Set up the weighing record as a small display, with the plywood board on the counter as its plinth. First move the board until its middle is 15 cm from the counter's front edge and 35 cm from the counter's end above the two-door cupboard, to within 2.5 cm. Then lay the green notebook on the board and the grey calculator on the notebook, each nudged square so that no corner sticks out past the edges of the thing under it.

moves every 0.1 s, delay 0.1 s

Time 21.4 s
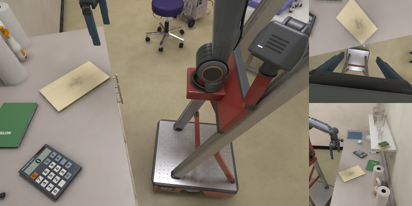C553 R451611415500600501511499599128e555530401

hold
R491511498500502500500
R478529495500505500500
R469541493500507500500
R467543493500508500500
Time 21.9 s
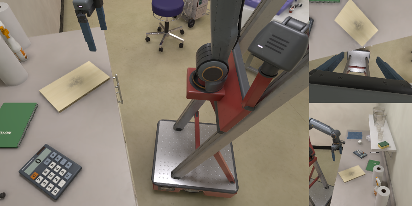C553 R443622414501600501517499599128e546531401

R467543493500508501500
R467543493500507501500
R467542493499507501500
R466543493499507501500
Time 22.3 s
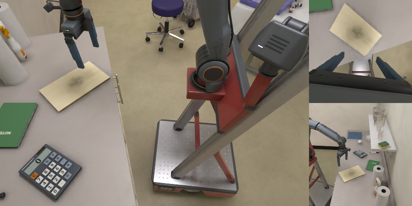C553 R431638411501600501526499596128e532534402

R468542493500507501500
R467543493500508501500
R469541494500508501500
R472538495500507501500
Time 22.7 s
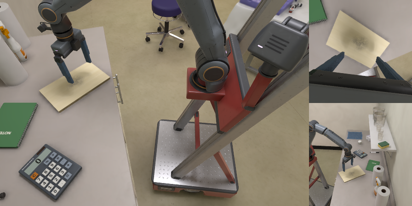C553 R415659408501600500539500592128e510542403

R478533495500506501500
R484528496500505501500
R490522498500504501500
R494519499500503501500
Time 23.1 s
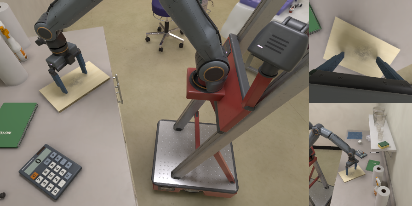C553 R408672407500600500546500589128e499549402

R497513500500503500500
hold
hold
hold
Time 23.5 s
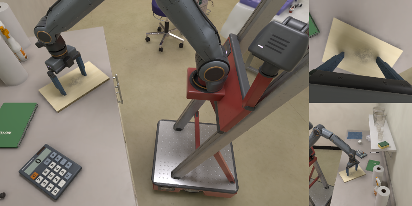C553 R406673407500600501548499588128e498550402

R501509506499502500500
R500509514499506500500
R500509524499511500500
R499509531499515500500
R499509538499517500500
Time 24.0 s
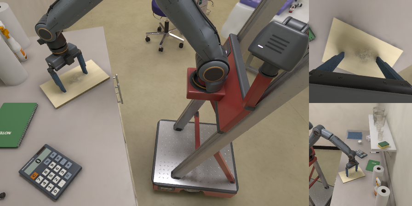C553 R406673414500600500558499581128e497550406

R499509539500518500500
R499509539500518500500
R498509539500517500500
R499509535500515500500
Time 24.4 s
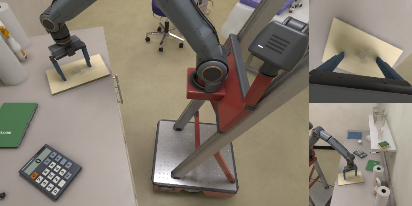C553 R405673430500600500577499564128e496552413

R500509528500513500500
R501510518500509501500
R501510509
hold
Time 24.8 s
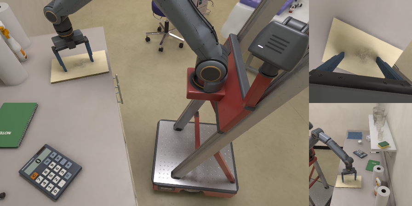C553 R405673440500600501586499551128e495553416

hold
R500494500500500500472
R499487497499499500500
R493481484500492501500
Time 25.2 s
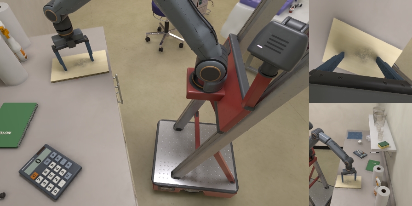C553 R404670440501600500586499551120e496553416

R485482469500485501500
R480487457500481501500
R478494454500481500500
R477498452500481500500
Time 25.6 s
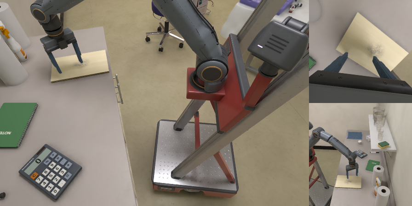C553 R396665423500600500571500571100e493554409

R477500451500481500500
R477500451500482500500
R477500451499482500500
R477500452499481500500
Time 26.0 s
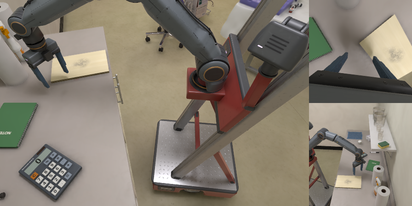C553 R386664402501600501548499588100e486560401

R476500451499481501500
R477501451500482501500
R477500452500481500500
R477500451499481500500
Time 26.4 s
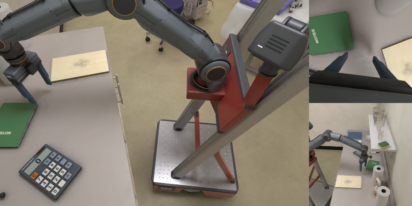C553 R376664381500600501521499598100e477569391

R477501452499482501500
R479502455500483501500
R480506459500484500500
R485511469499487500500
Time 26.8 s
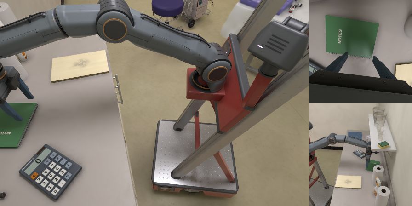C553 R366665362500600501495499600100e469584382

R490516480499490500500
R495517489499494501500
R497517495500496501500
R499509498
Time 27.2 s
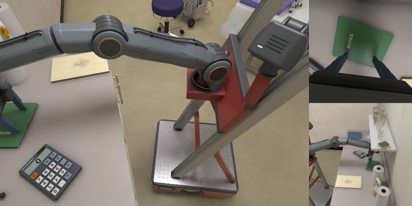C553 R363672356500600500484500599100e466591379

R499504499
hold
hold
R506505502499501500500
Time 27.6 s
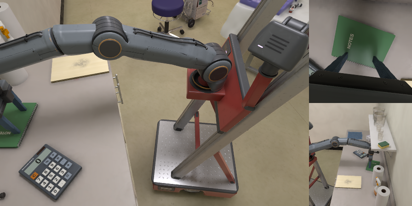C553 R363672356500600501484499599100e465592379

R516507505499504500500
R529509510500507500500
R539510513499510499500
R546512515499511499500
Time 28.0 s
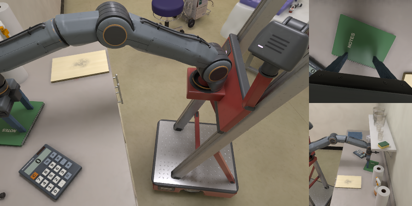C553 R373672359499600500492500600100e474576381

R548512515499512499500
R551513516499512498500
R552513517499512498500
R553513518499513498500
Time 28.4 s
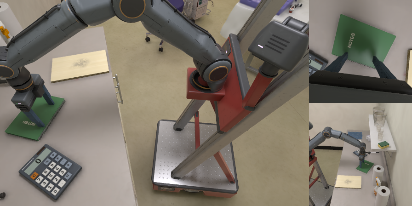C553 R392672365498600501509500600100e488559385

R554513518499513498500
R553513517499513498500
R554512517499513498500
R553512517499513499500
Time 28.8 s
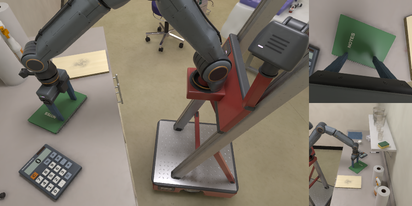C553 R413672372499600501526500596100e503547389

R554512518499513499500
R553511518499513498500
R553511518499513498500
R552511517499513499500
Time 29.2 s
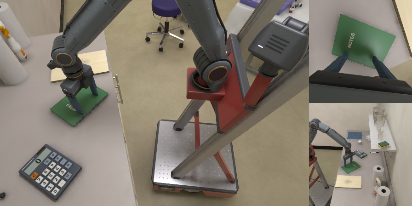C553 R434672379499600501543500590100e518539393

R551511517499512499500
R545510515499511499500
R538510513499509499500
R527510509499507500500
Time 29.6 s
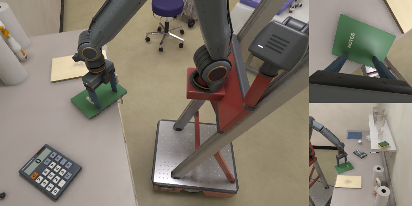C553 R451672385500600501556500583100e532534396

hold
R505510501
hold
hold
R500494500500500500463
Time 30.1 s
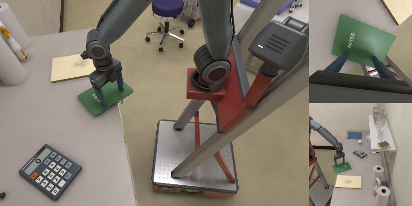C553 R454672386500600500559500581100e534533397

R501488502498500501500
R504489509492500505500
R507493517487499508500
R508494521485499510500
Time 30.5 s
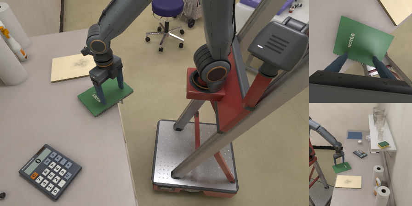C553 R456669388496600493558508581090e543532399

R508494521484500510500
R508494522484499510500
R507494522485499510500
R507494521485499510500
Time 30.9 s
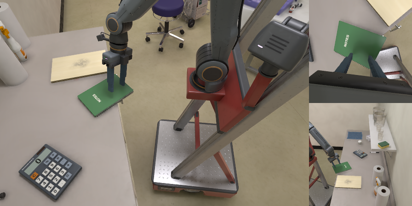C553 R459666397481593469554536576063e551531402

R508494520485499511500
R507496519485499511500
R506498518485499510500
R505501515484498510500
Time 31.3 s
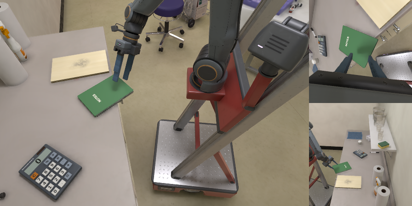C553 R463664406467579449545561565063e548531407

R505503513484499510500
R504506511485499510500
R504509508485499511500
R503511506485499510500
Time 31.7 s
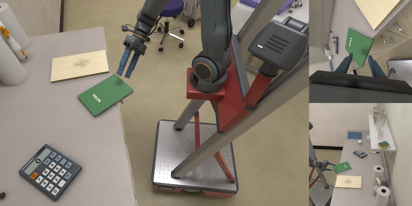C553 R465665411457559431533581548063e535536423

R503512504484499510500
R501513502484499510500
R499513500484499510500
R497511495484499510500
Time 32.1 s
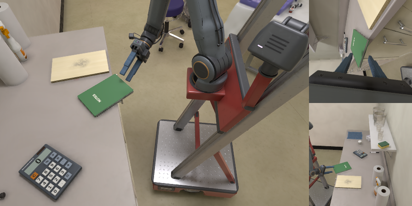C553 R466670412451533420519594527063e520549446

R493510490485499510500
R488507482485499510500
R485504478486499509500
R490502485491500505500
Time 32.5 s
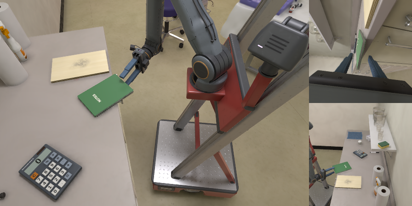C553 R462674407449506414503600505063e504567458

hold
hold
hold
R500500500500500500460
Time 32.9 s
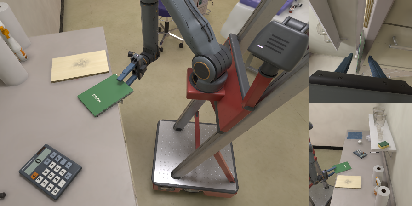C553 R460674404449500414500600500063e502569459

R500500500500500500460
R500500500500500500460
hold
R500500499500500500460
R500500499500500500465
R500500500
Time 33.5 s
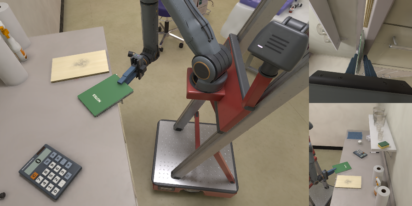C553 R460674404449500414500600500023e502569459

hold
hold
hold
R499500500
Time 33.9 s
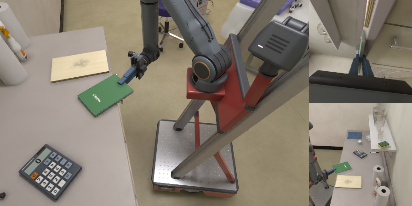C553 R460674404449499414500600499013e502569459

R497488503501501499500
R492475507502503498500
R482469517502506496500
R470472527502509494500
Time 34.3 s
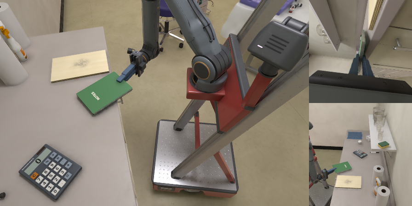C553 R457667407446504416503600503013e509559452

R464476533503512493500
R461479536504513492500
R461481537505513491500
R461481538505514492500
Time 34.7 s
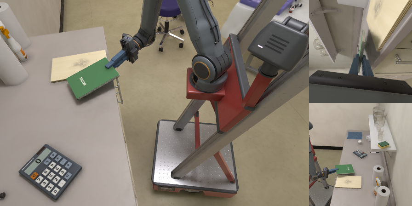C553 R442658421434518427518598508013e519547441

R461480538504514492500
R462482538504513492500
R466488534504512493500
R471496528503510495500
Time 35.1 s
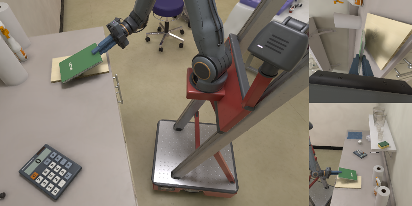C553 R426651438424533444534594510013e524542433

R482505517502506497500
R492511508
R498509502
hold
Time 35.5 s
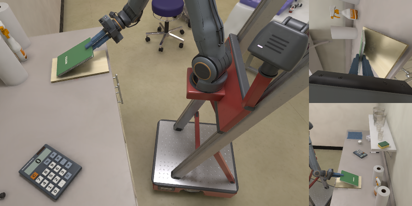C553 R419653444422538450539592510013e522543435

hold
hold
R500501500500500500540
R500501500500500499540
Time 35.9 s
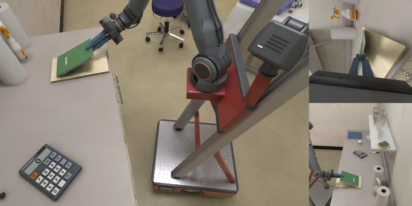C553 R419654444422538450538592510013e522543435

R500501500500500498540
R500501500501500498540
R500501500501500497540
R499501499501500495540
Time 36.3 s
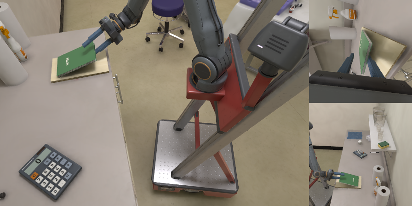C553 R419654444423540451541591511053e522543434

R499502499502500493540
R499503499503500491540
R499505499503500488540
R499506499504500485535
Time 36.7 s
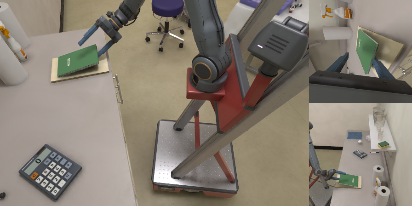C553 R419656444429552452553584514093e523541431

R498506499504500483500
R498507499504500483500
R498508499505500483500
R498508499505500483500
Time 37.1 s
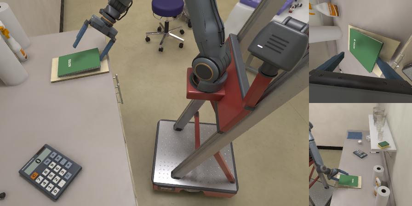C553 R418659444445571456572567518128e522541427

R498508499505500483500
R499509500504500484500
R501508500504500484500
R503506501504500484500
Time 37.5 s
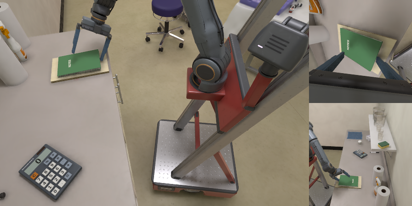C553 R417663444465585461586546522128e517542426

R506494501503500488500
R508484502502500493500
R506485501
R502495500
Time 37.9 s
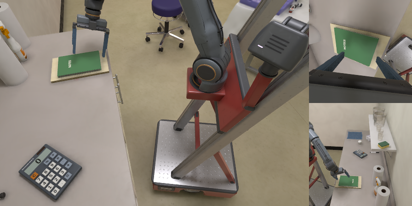C553 R420659444475590464591534524128e517542424

hold
hold
R498495480504495499500
R497491459507489498500
R497493447507489498500
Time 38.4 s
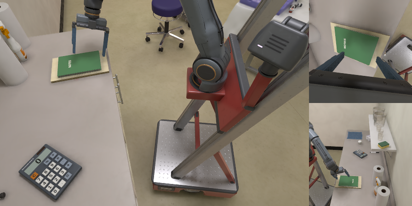C553 R420657438478592466590532530128e518541419

R497500447505491499500
R497502444504492499500
R497503446504493499500
R497502446504493499500
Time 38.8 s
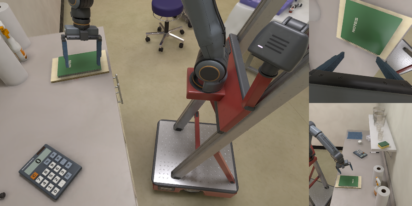C553 R418657415485595472585527544128e518539410

R498502445504493499500
R497503445504493499500
R497502445503493499500
R497503446503493499500
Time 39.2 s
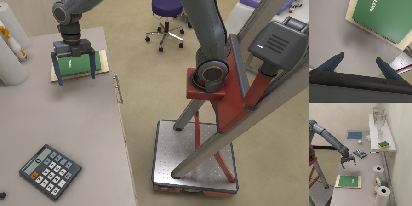C553 R416658392489597477581522555128e516539401

R497502445504492499500
R497503446504492499500
R497503446503493499500
R497502446503493500500
